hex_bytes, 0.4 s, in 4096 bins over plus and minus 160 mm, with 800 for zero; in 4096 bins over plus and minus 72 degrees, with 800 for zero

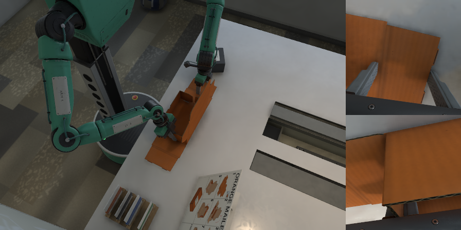R -28 1200 576, 43 87 -23, 47 0 88, 2. L 118 1204 881, -3 100 -4, 47 5 88, 82. Base. Camera 1218, -3 86 51, 100 3 0

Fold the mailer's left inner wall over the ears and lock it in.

7FE805801800800800FFE7FD7DE78C800800800455800800800
